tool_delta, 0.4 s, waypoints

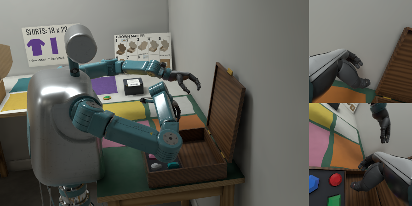R 44 762 1480, 7 100 -2, 50 -2 86, 50, tips 15 14 124, 21 79 125, 4 79 125. L 157 670 1647, 51 55 -66, -82 7 -57, 49, tips 15 -14 124, 21 -79 125, 4 -79 126. Base. Camera 899, -2 41 91, 100 5 0

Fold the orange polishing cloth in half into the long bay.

R502549503501503541501t500500500i500500500m500500500 L410503475485452519501t500500500i500499500m500500500 B500500500
